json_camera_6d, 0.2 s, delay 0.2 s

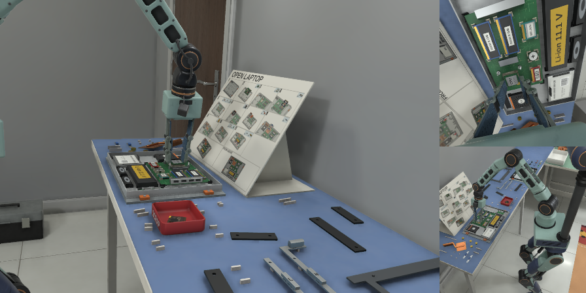R -123 23 1116, -14 90 42, -92 3 -39, 34. Base. Camera 329, 7 -97 -23
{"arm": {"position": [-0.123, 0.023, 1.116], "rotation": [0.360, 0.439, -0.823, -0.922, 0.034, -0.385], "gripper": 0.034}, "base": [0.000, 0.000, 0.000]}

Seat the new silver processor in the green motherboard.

{"arm": {"position": [-0.123, 0.030, 1.117], "rotation": [0.360, 0.438, -0.823, -0.922, 0.036, -0.385], "gripper": 0.031}, "base": [0.000, 0.000, 0.000]}
